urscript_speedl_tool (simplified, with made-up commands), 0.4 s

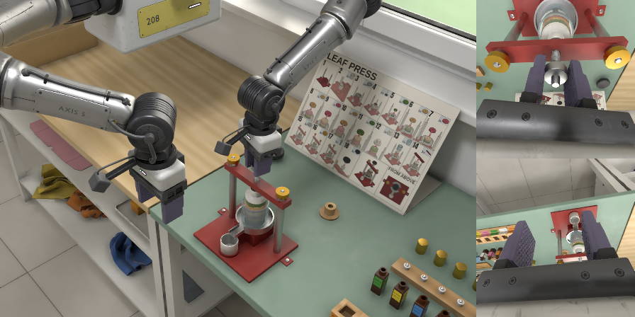R -124 668 700, 0 100 0, -68 0 73, 60. L 58 766 930, 0 100 0, -49 0 87, 26. Base. Camera 994, 1 63 78, 100 -2 0

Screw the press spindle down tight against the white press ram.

right: speedl(in_tool([0.000, 0.000, 0.000, 0.00, 0.00, 0.00]), a=5)
right: rq_move(91)
left: speedl(in_tool([0.000, 0.000, 0.001, 0.00, 0.01, 2.22]), a=5)
left: rq_move(254)
set_base([0.000, 0.000, 0.000])
